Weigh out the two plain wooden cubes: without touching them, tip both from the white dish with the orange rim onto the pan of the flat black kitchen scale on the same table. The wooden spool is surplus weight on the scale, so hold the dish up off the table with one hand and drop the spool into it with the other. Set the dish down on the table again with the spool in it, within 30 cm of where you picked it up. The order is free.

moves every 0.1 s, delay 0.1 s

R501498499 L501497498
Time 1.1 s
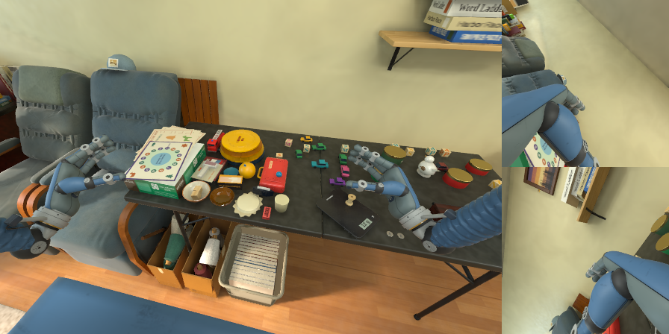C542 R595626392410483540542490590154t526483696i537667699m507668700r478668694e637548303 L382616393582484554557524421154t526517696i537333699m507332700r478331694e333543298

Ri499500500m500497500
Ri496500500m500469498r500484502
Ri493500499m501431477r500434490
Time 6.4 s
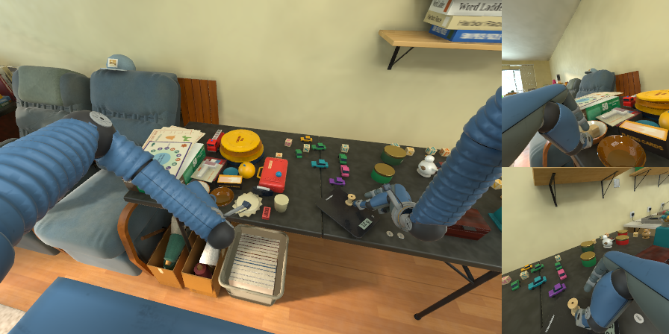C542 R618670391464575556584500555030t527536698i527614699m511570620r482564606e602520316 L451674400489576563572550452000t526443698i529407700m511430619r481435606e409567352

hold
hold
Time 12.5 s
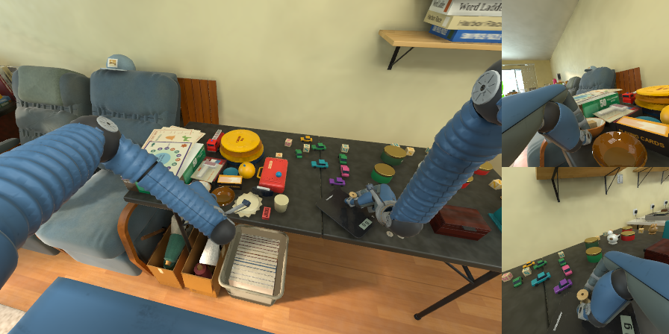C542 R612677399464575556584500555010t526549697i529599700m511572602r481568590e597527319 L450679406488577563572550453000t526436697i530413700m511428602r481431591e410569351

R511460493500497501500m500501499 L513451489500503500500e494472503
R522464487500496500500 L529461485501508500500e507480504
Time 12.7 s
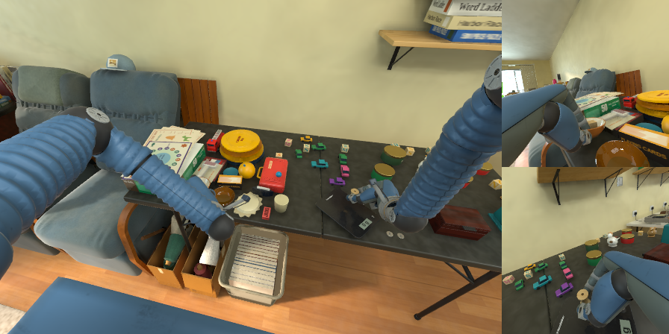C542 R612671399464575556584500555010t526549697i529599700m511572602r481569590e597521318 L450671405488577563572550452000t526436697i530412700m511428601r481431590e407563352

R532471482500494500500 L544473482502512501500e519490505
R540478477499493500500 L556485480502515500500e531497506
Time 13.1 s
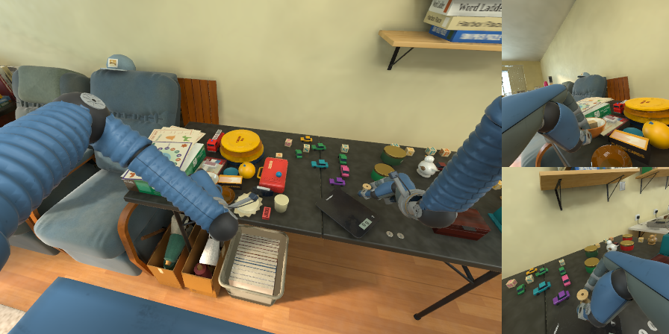C542 R621661395461575554581499559011t526549697i529599700m511573601r481569590e607511312 L463661400496577564566550444000t526436697i531412700m511428601r481431590e411557354

R546482473500492500500 L562497478502518500500
R545481473500492500500 L561496479502518499500
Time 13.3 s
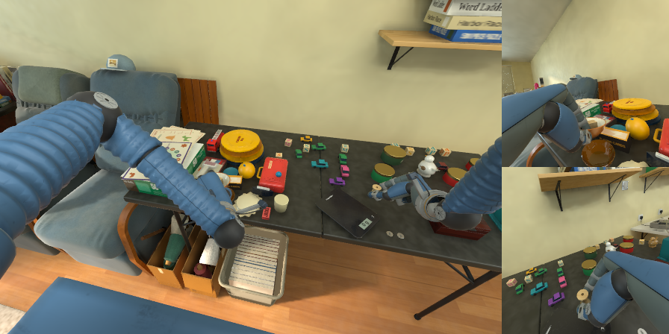C542 R628658390459575552578500563011t526549697i529599700m511573601r481569590e615508308 L473660396502576565561550438000t526436697i531412700m511428601r481431590e417557355

R544482474499492500500 L561497479501518498500
R544482474499493500500 L561497479501519498500
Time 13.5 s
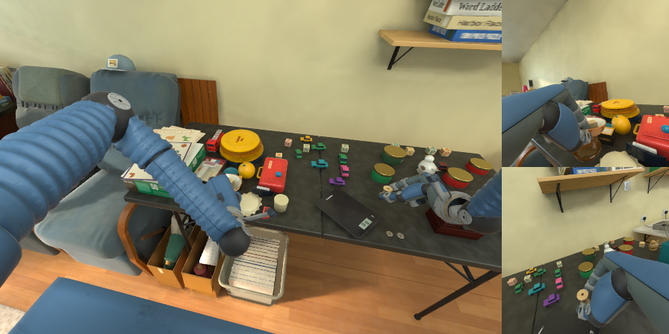C542 R635655386456575549575500566011t526549697i529599700m511573601r481569590e622506303 L484660393509576565554551433000t526436697i531412700m511428601r481431590e423558355

R543482474499493500500e540495469 L561497479501519499500
R544482474500493499500 L560497480501519499500
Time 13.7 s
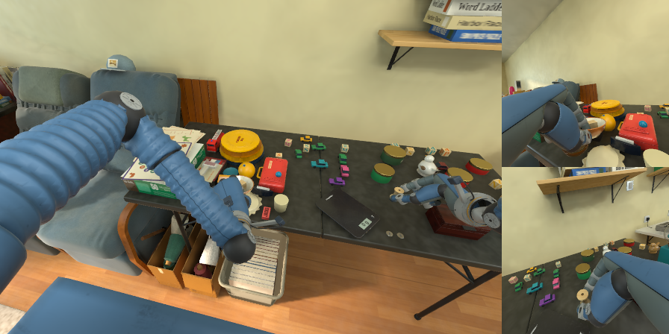C542 R642652382454575547572500570011t526549697i529599700m511573601r481569590e630504297 L495660389516575564547551428000t526436697i531412700m511428601r481431590e429557356

R542482475500493499500 L560497480501519499500e531496499
R537484478500494499500 L560497481501519498500e530496498
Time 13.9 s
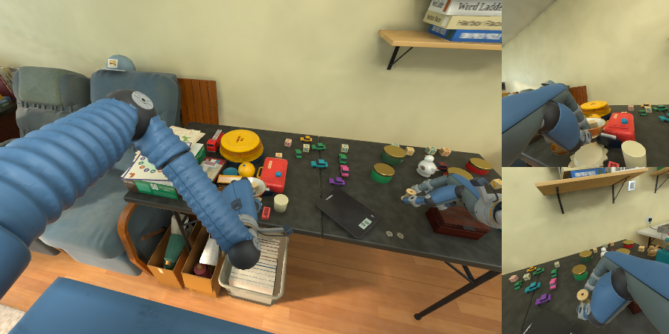C542 R650650377452576544568500573011t526549697i529599700m511573601r481569590e636502291 L506659386523575562539552424000t526436697i531412700m511428601r481431590e435557356

R528487482499495500500 L561497480501519498500e530497497
R516491489500497500500 L561496480501519498500e529494497
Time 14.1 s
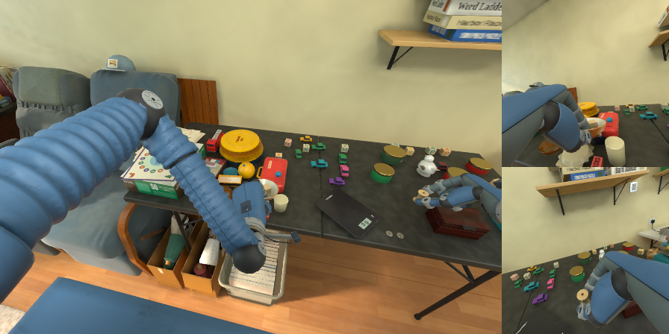C542 R656647373451576542565500576011t526549697i529599700m511573601r481569590e641501286 L517659383530574560530552420000t526436697i531412700m511428601r481431590e440556355

L561496480501519498500
R501497498 L560496481501519499500
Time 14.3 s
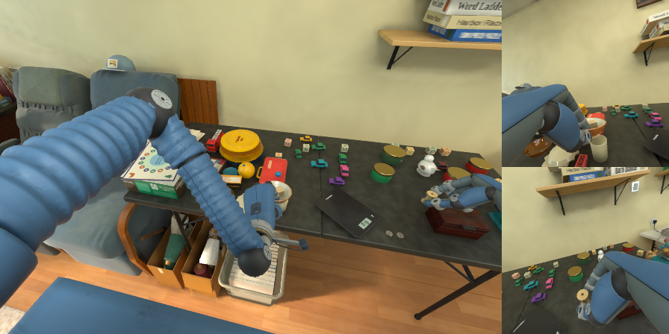C542 R660645371449576541563501577011t526549697i529599700m511573601r481569590e644500283 L528659379537574557522552418000t526436697i531412700m511428601r481431590e446555355

L560497481501519499500
L561496481501519499500
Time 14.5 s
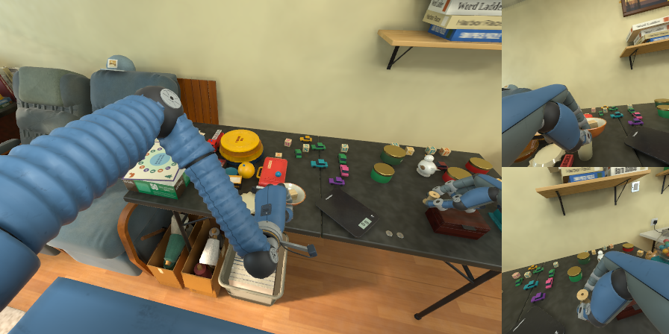C542 R661645370449576541563500578011t526549697i529599700m511573601r481569590e644500283 L539659376543573553513553416000t526436697i531412700m511428601r481431590e451554354

L561496481501519498500
L561495481501518498500
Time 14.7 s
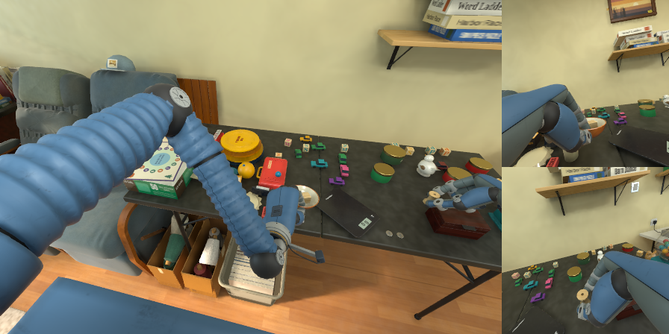C542 R661645370450576541563500577011t526549697i529599700m511573601r481569590e644500283 L550659372548573548504553415000t526436697i531412700m511428601r481431590e456552353

L560496482501518498500e523499493
L560497483499516498500e522499493
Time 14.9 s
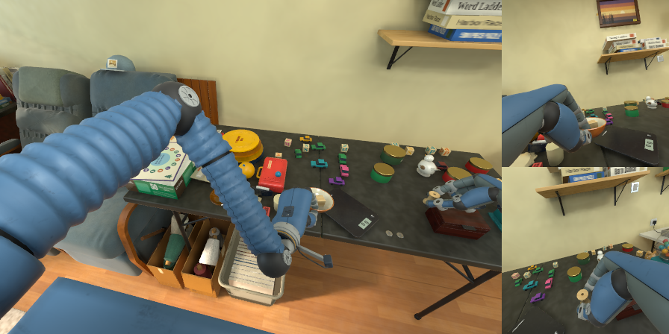C542 R661645370450576541563500577011t526549697i529599700m511573601r481569590e644500283 L560658369554572543495554416000t526436697i531412700m511428601r481431590e461551352

L558499484496514497500
L554502486492510496500
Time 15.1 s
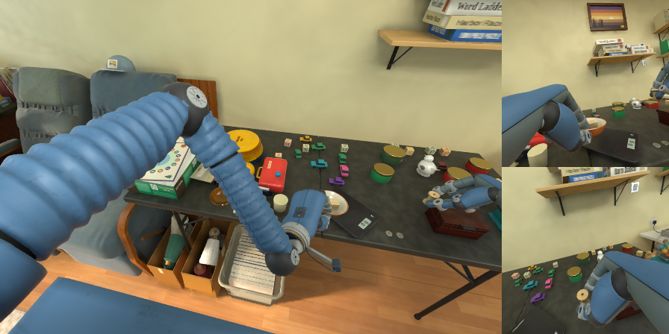C542 R661645371450576541563500577011t526549697i529599700m511573601r481569590e644500283 L571659365558572538487554417000t526436697i531412700m511428601r481431590e465551350

L551505488488506496500
L545509492483502495500
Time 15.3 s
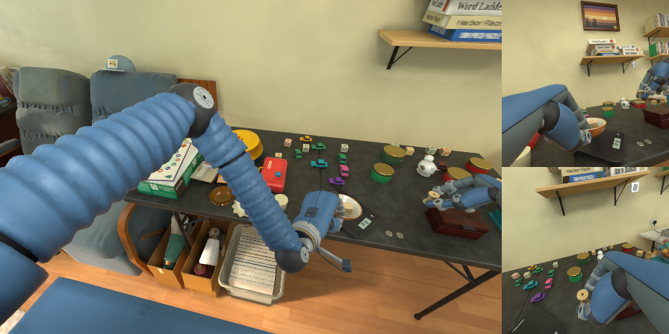C542 R660645371450576541563500577011t526549697i529599700m511573601r481569590e644500283 L581659362561573531482551416000t526436697i531412700m511428601r481431590e469551349

L539512494480499495500t504482494
L530511497481497495500
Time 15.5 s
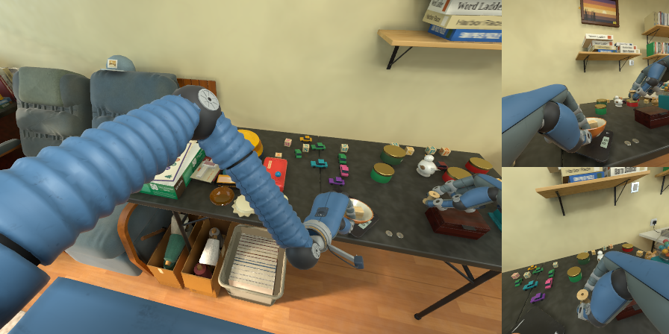C542 R660645371450576541563500577011t526549697i529599700m511573601r481569590e644500283 L590661360563574523482543412000t526436697i531412700m511428601r481431590e471552348

L522508498485497496500
L512503499491498498500
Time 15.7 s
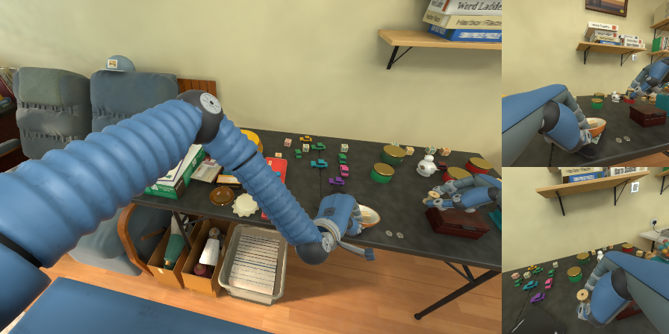C542 R660645371450576541563500577011t526549697i529599700m511573601r481569590e643500283 L596664359565575515484533407000t527436697i531412700m511428601r481431590e472554347

hold
hold
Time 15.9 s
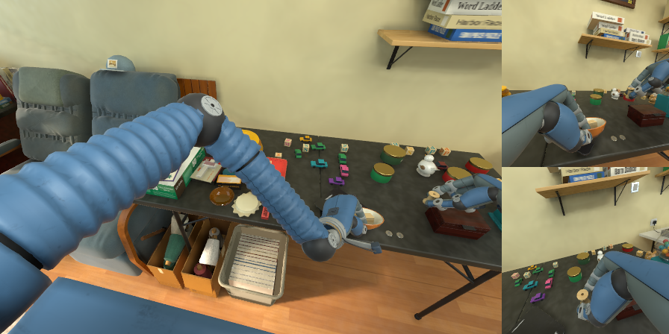C542 R660645370450576541563500577011t526549697i529599700m511573601r481569590e643500283 L600666359566575511486526405000t527436697i531412700m511428601r481431590e473556347

Rt503521494i503479494
hold
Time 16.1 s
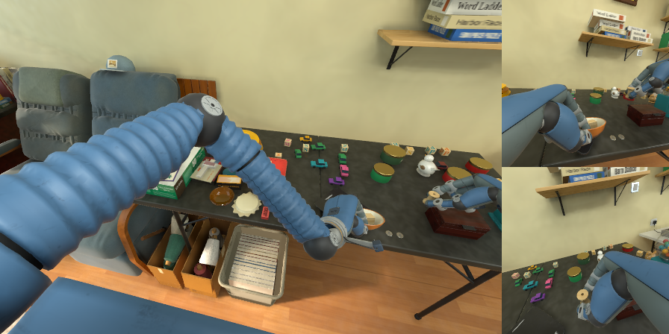C542 R660645370450576541563500577011t526549697i529599700m511573601r481569590e643500283 L600666358566575510486525404000t527436697i531412700m511428601r481431590e473555347

L499498499501500499500
hold
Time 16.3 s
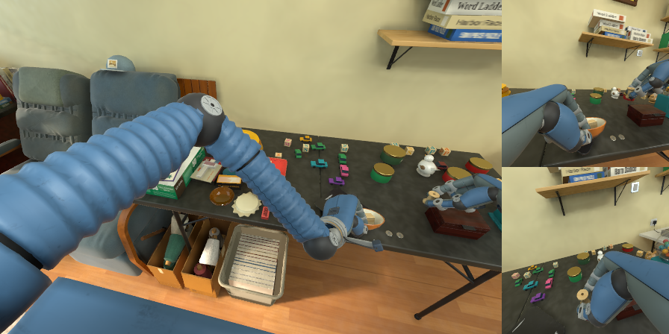C542 R660645371450576541563500577011t526549697i529599700m511573601r481569590e644500283 L600665359566575510486525404000t527436697i531412700m511428601r481431590e473555347

hold
hold
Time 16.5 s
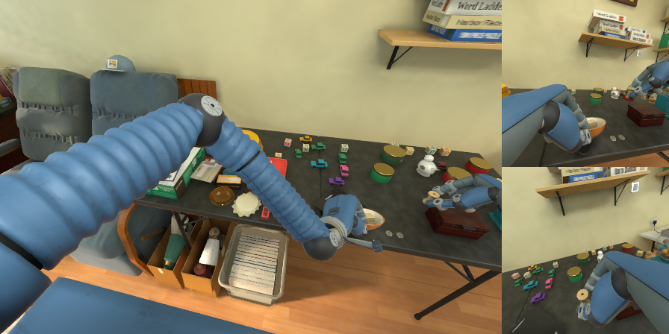C542 R660645371450576541563500577011t527549697i529599700m511573601r481569590e644500283 L600666358566575510486525404000t527436697i531412700m511428601r481431590e473556347

hold
hold
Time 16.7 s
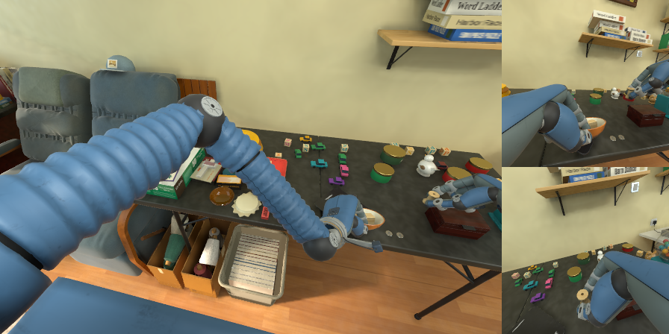C542 R660645371450576541563500577011t527549697i529599700m511573601r481569590e644500283 L600666358566574510486526404000t527436697i531412700m511428601r481431590e473556347

R497497499 L497498500
hold
hold
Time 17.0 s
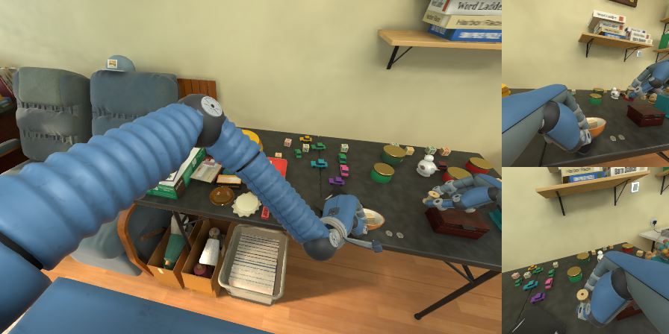C542 R660645370450576541563500577011t527549697i529599700m511573601r481569590e643500283 L600666359566574510486525404000t527436697i531412700m511428601r481431590e473556347

hold
hold
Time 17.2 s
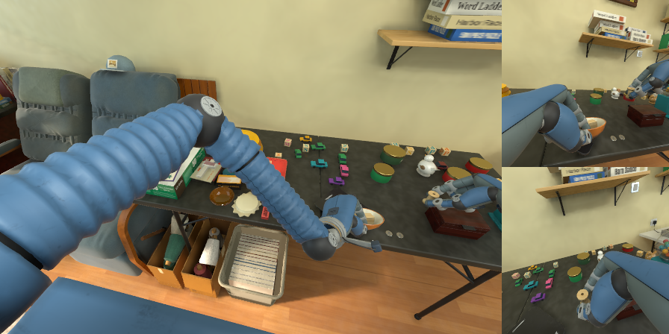C542 R660645371450576541563500577011t527549697i529599700m511573601r481569590e643500283 L599666359566574510486525404000t527436697i531412700m511428601r481431590e472556347

L499497501496499499500
L499497504492498498500
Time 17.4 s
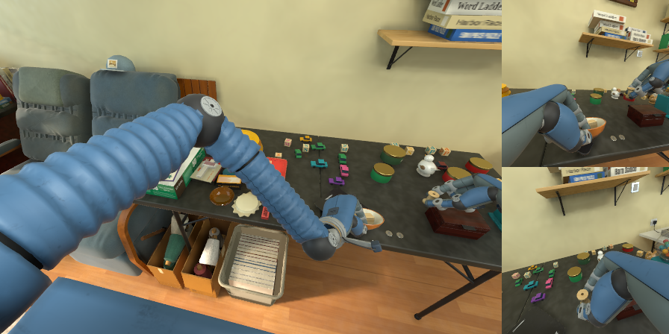C542 R660645371450576541563500577011t527549697i529599700m511573601r481569590e643500283 L599666359566574510486525404000t527436697i531412700m511428601r481431590e472556347

L498496508486496496500
L498495510482495495500
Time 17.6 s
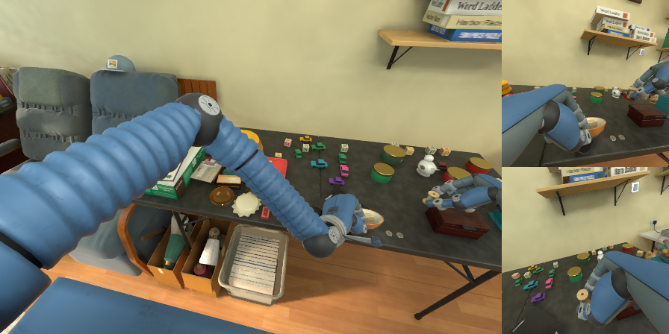C542 R660645371450576541563500577011t527549697i529599700m511573601r481569590e643500283 L600666359567574507488520403000t527436697i531412700m511428601r481431590e471556348

L498495511480495494500
L499495511479495494500e479501507
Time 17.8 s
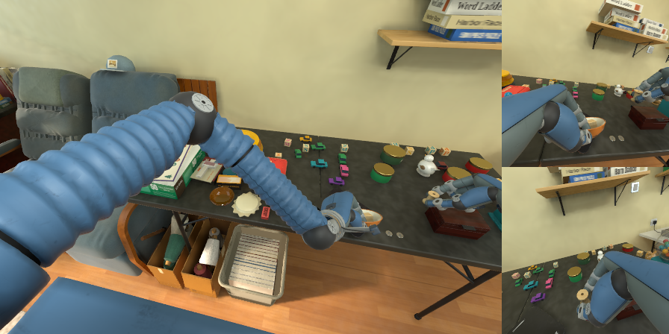C542 R660645371450576541563500577011t527549697i529599700m511573601r481569590e643500283 L600665361569573501491509401000t527436697i531412700m511428601r481431590e468555349

L498495511479495494500e481503506
L498495511479496495500e483502505
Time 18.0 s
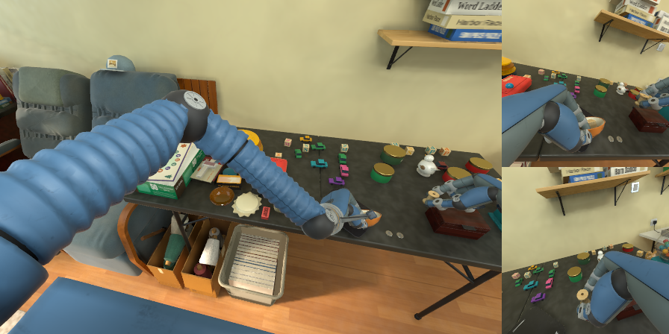C542 R660645370450576541563500577011t527549697i529599700m511573601r481569590e643500283 L600665362571570494494497400000t527436697i531413700m511428601r481431590e465555350

L498495511480496494500
L497494513481497494500
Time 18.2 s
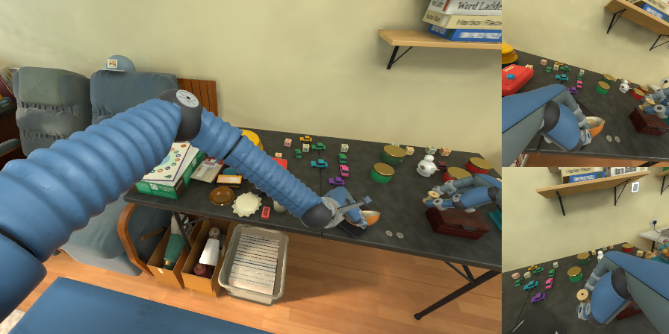C542 R660645370450576541563500577011t527549697i529599700m511573601r481569590e643500283 L600665364573567487497484401000t527436697i531413700m511428601r481431590e461555351

L496495512482498494500
L495495514482498493500
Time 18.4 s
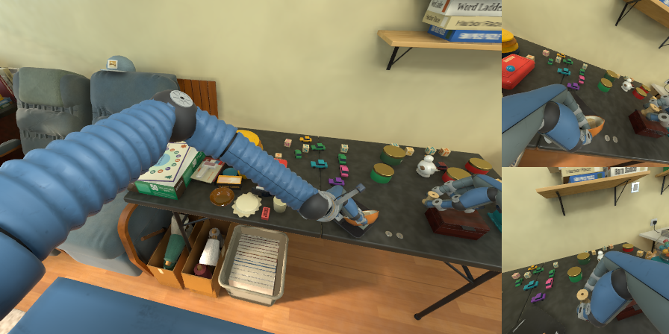C542 R660646370450576541563500577011t527549697i529599700m511573601r481569590e644500283 L600664366576562480498472404000t527436697i531413700m511428601r481431590e458556352

L495495513482499493500
R499497499 L495495514483499493500t505482494
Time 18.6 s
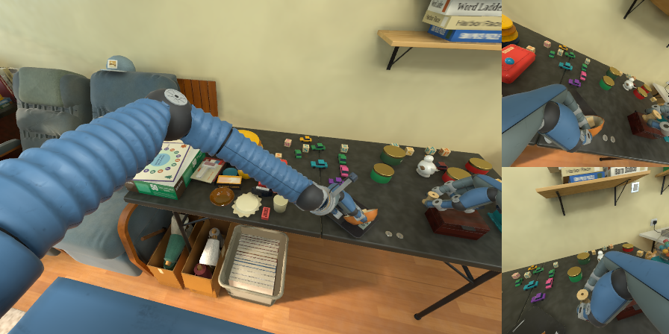C542 R660646370450576541563500577011t527549697i529599700m511573601r481569590e644500283 L600664367578557474497462408000t527436697i531413700m511428601r481431590e455555353

L495495513483500493500
L495496513483500493500
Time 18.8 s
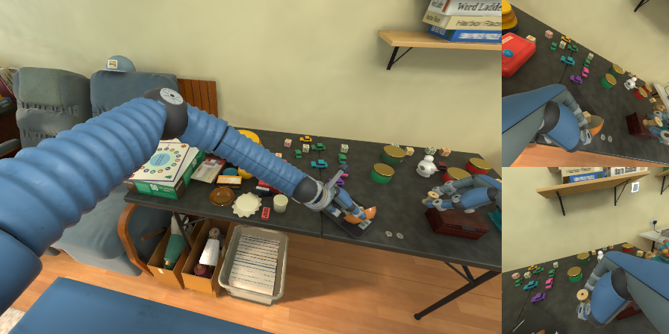C542 R660646370450576541563500577011t527549697i529599700m511573601r481569590e644500283 L600663369581550469496452412000t527436697i531413700m511428601r481431590e453555353

L494496514483499493500
L493497514483499493500
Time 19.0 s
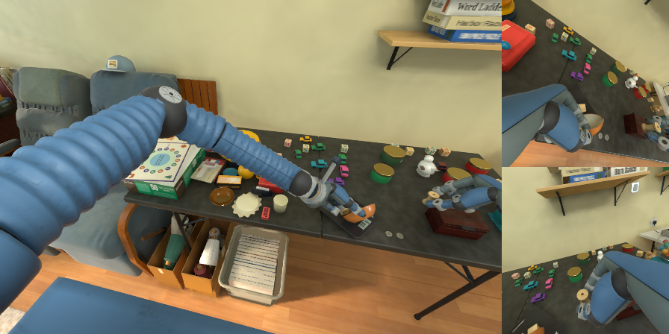C542 R660646370450576541563500577011t527549697i529599700m511573601r481569590e644500283 L599662371582543463493443418000t527436697i531413700m511428601r481431590e452554354

L493497514484498493500
L493498514484498492500
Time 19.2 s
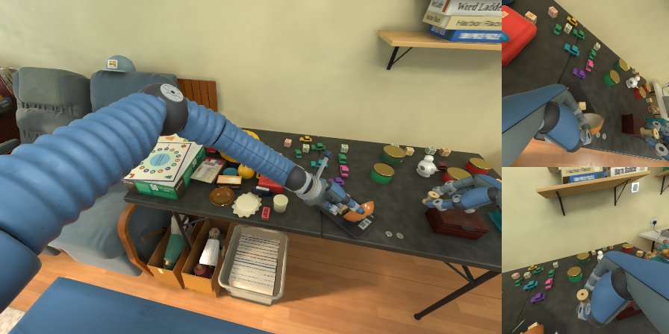C542 R660646370450576541563500577011t527549697i529599700m511573601r481569590e644500283 L599662374584535460491435425000t527436697i531413700m511428601r481431590e453553353

L493498514484498492500
L492499513484498492500
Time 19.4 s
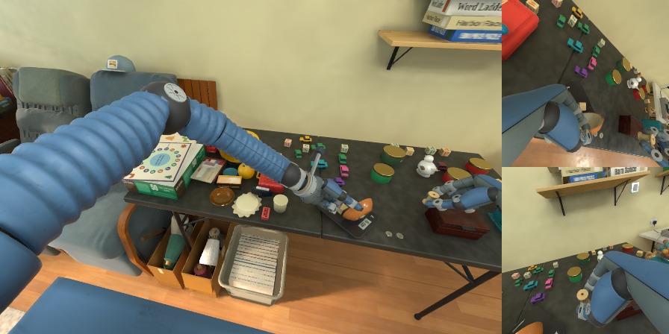C542 R660646370450576541563500577011t527549697i529599700m511573601r481569590e644500283 L598661376586527457488428431000t527436697i531413700m511428601r481431590e454552353

L491499513484498492500
L492500512484497492500
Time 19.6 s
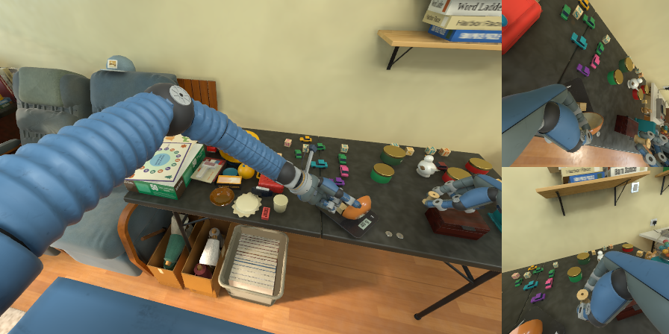C542 R660646370450576541563500577011t527549697i529599700m511573601r481569590e644500283 L597661379588518456485422439000t527436697i531413700m511428601r481431590e456552353

L493500510486498493500
R498498499 L494500508489498495500
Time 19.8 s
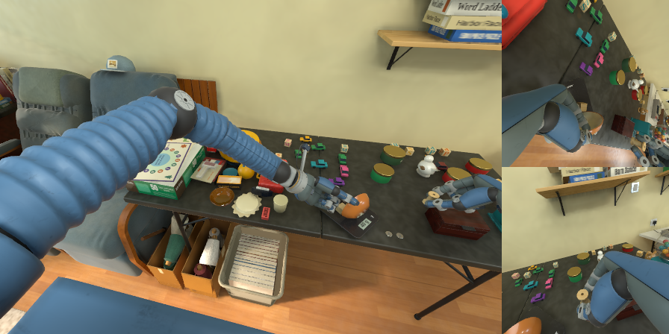C542 R660646370450576541563500577011t527549697i529599700m511573601r481569590e644500283 L596660381589509455482417447000t527437697i531413700m511428601r481431590e457554352

L495499505494498497500
hold
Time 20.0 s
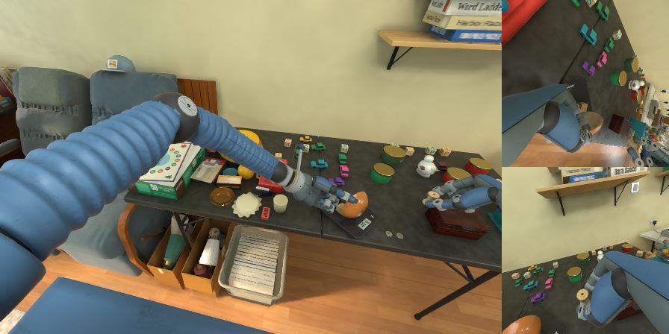C542 R660646370450576541563500577011t527549697i529599700m511573601r481569590e644500282 L595660382589504455480415452000t527437697i531413700m511428601r481431590e458557352

hold
hold
